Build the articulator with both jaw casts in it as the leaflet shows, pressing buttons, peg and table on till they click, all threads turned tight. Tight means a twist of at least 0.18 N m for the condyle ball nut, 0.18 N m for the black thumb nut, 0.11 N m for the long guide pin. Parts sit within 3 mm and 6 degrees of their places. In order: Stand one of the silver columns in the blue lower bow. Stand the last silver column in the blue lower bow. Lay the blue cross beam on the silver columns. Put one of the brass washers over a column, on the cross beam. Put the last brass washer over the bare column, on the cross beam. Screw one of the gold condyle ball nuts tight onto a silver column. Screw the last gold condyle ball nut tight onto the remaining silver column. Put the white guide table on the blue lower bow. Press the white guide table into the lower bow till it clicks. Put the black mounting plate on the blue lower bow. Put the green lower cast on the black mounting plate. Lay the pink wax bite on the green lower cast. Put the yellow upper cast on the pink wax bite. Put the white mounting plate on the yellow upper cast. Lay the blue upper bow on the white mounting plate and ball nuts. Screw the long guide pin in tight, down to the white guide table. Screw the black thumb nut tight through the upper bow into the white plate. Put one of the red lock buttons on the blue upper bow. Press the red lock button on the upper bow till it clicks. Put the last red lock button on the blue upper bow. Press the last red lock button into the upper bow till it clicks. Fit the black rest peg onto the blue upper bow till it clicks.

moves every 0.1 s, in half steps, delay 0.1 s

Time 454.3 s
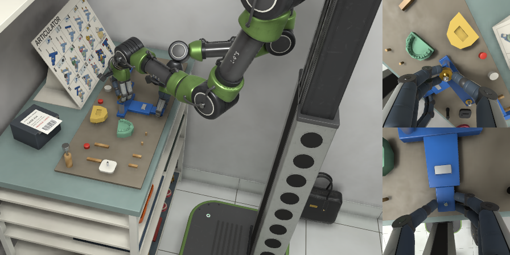C544 R493771556480598504521500598028t500477645i512522646m488522645e591693569 L458753551500600499438501579016t500519644i512485645m488485646e533690480

L502498498t500497499i500502500m500507498
Lt500495498i500503499m500508497
Lt500494498i500504499m500509497
L502498498500526500500t500493498i500504499m500510497
L504498499500566500500
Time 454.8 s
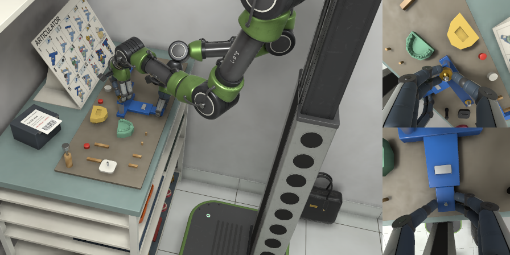C544 R493771556480598504521500598028t500477645i512522646m488522645e591693569 L458753551500600499438501578016t500519644i512485646m488486646e533690479

L504498499500606500500
L504498499500632500500t500492497i500504498m500509496
L502498500502648500500t500491497i500505498m500508497
L500498500504656499500t500490497i500507498m500505498
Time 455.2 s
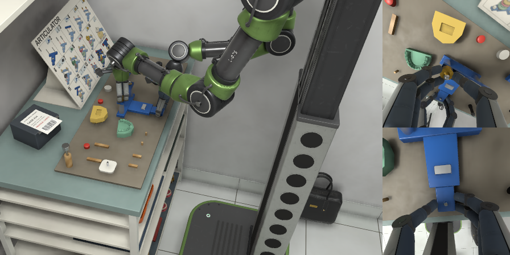C544 R493771556480598504521500598028t500477645i512522646m488522645e591693569 L459753550500600498487502599014t500519645i512484646m488491645e530689480

L498496500504658499500i500509497m500502499
L500496500504658497500
L500496500502658498500t500492498i500511497
L500494500502658498500i500513496
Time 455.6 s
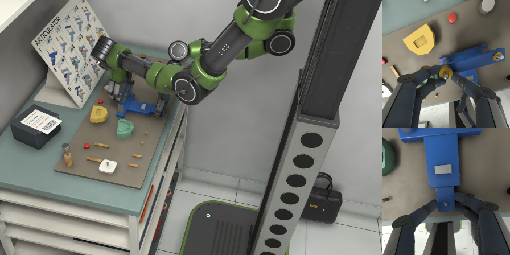C544 R493771556480598504521500598028t500477645i512522646m488522645e591693569 L459753550498600499566502575011t500517644i512482646m488494643e519684486

L502494502502644498500t500496499i500509498
L503494504501604496500t500499500i500503499
L503494505499542496500t500502500i500500499m500496501
L503494505500466498500t500504500i500499499m500495501
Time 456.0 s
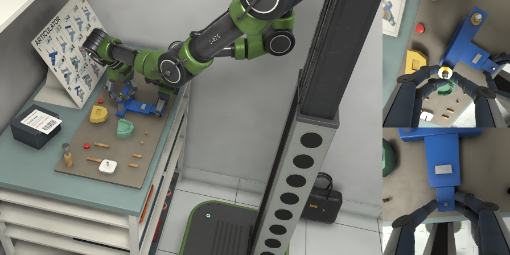C544 R493771556480598504521500598028t500477645i512522646m488522645e591693569 L458753549499600501599501514011t500516645i512480647m488496643e509676495

L503496504500404500500i500499499
L503496504500366500500t500502500
L501496504500350498500t500499500m500497501
L502496502502344498500i500501500
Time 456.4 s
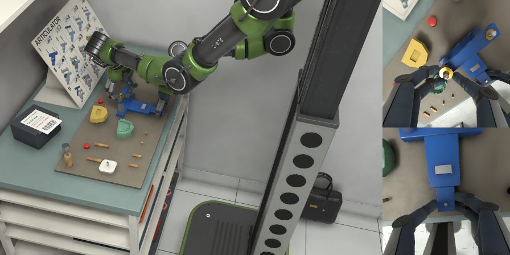C544 R493771556480598504521500598028t500477645i512522646m488522645e591693569 L458753550499600499582501557018t500520645i512479646m488490644e512679491

L502496502502344500500
L502496500502344500500t500497499m500502499
L500496500502346502500
L498498498504350501500t500496499m500503499
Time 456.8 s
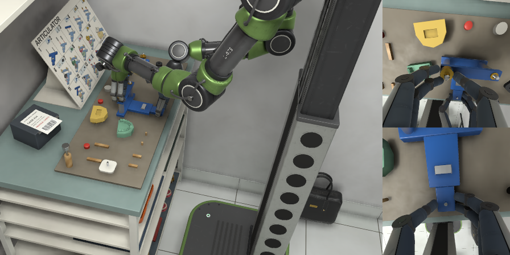C544 R493771556480598504521500598028t500477645i512522646m488522645e591693569 L458752550501600498511502599019t500521645i512480646m488489644e524687483

L498498500505364503500t500500501i500503500m500496502
L498496500505398503500i500504500m500496502
L500496502503444504500i500501500
L502498502502512502500t500496498i500501499m500502499
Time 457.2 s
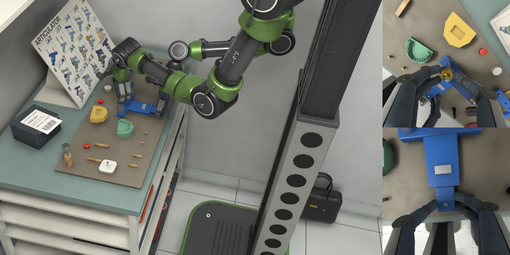C544 R493771556480598504521500598028t500477645i512522646m488522645e591693569 L458752550501600500445501583021t500522646i512482646m488484646e532690479

L504500499500570500500t500494497i500502499m500505498
L504500499500614500500t500496498i500501499m500504499
L504498499500638500500t500496499i500502500m500504499
L504498501502650500500t500494499m500504499
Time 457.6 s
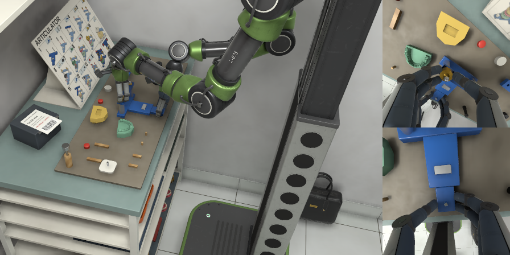C544 R493771556480598504521500598028t500477645i512522646m488522645e591693569 L458752550500600499476501597019t500520645i512483645m488485646e531689480

L502496502504656499500t500493498i500503499m500504499
L502496500504658497500t500493498i500504499m500504499
L502496500502660498500t500493497i500505498m500505498
L500496500502660498500t500492497i500508497m500504499
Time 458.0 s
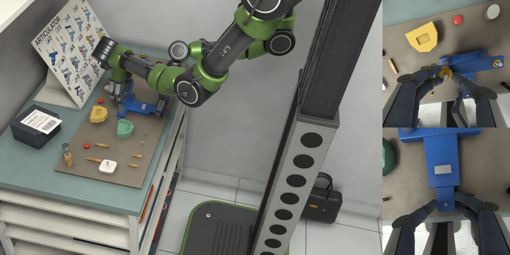C544 R493771556480598504521500598028t500477645i512522646m488522645e591693569 L459753550499600499556502583015t500518644i512483646m488488645e520685485

L502494500502658498500t500493498m500502500
L504494499499628496500t500497499i500503499m500501500
L506494499499582496500t500500501i500499501m500499500
L504494501499510496500t500502500i500498500m500497500
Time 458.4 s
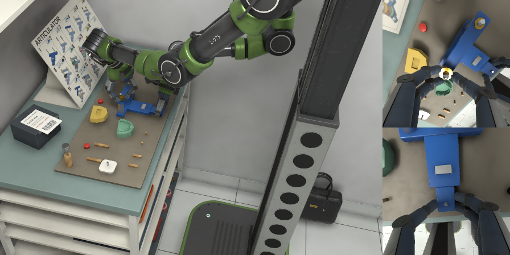C544 R493771556480598504521500598028t500477645i512522646m488522645e591693569 L458753550499600500598501519015t500518644i512482646m488489645e509676495

L504496501500438498500i500499500
L502498502500386500500
L502498500500358500500
L502498500500348500500t500499500i500501500
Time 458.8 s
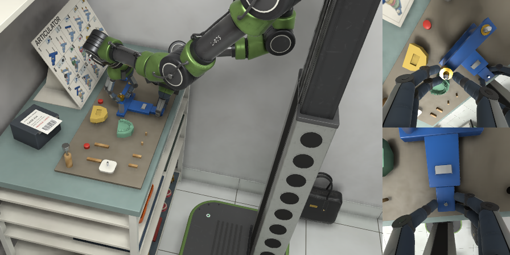C544 R493771556480598504521500598028t500477645i512522646m488522645e591693569 L458753550499600499588501547020t500521645i512480646m488486645e510677493

L502496498502344500500
L502496500502342500500t500498500
L502496500502342500500
L500498500504348501500t500496499
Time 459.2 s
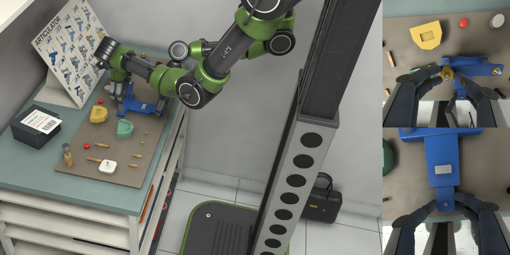C544 R493771556480598504521500598028t500477645i512522646m488522645e591693569 L458752550500600498523502597020t500521645i512481646m488486645e522686484

L500498500502354502500
L500498500505376503500t500499500i500499500m500498501
L498496500503414504500t500496499i500502500m500501500
L500498502503472504500t500493498i500505499m500506499
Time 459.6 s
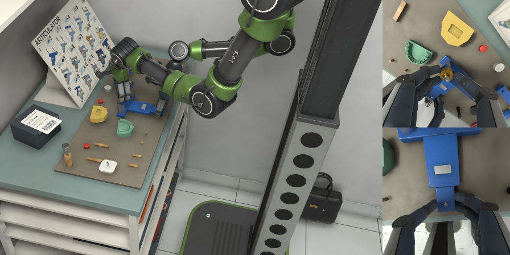C544 R493771556480598504521500598028t500477645i512522646m488522645e591693569 L458752550501600499450501586021t500521645i512481646m488484646e531690480

L502498502500538502500t500495498i500504499m500506498
L504500499500590500500t500496499i500503499m500507498
L504498499500624500500t500496499i500503499m500508497
L502498500502644500500t500494498
